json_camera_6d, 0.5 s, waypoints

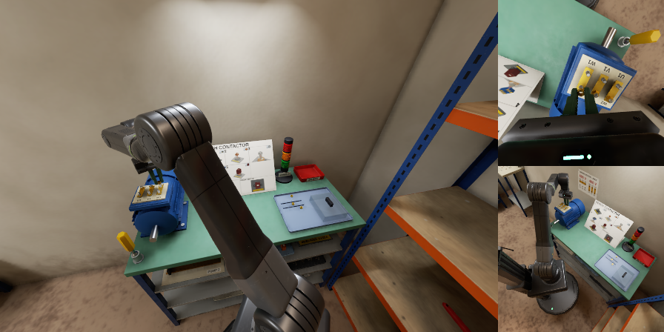R -372 59 727, 0 81 59, -76 38 -53, 12. Base. Camera 739, 0 -81 -59
{"arm": {"position": [-0.372, 0.059, 0.727], "rotation": [0.650, 0.450, -0.612, -0.760, 0.380, -0.527], "gripper": 0.012}, "base": [0.000, 0.000, 0.000]}

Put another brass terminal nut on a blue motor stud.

{"arm": {"position": [-0.372, 0.072, 0.737], "rotation": [0.163, 0.581, -0.798, -0.987, 0.095, -0.133], "gripper": 0.000}, "base": [0.000, 0.000, 0.000]}
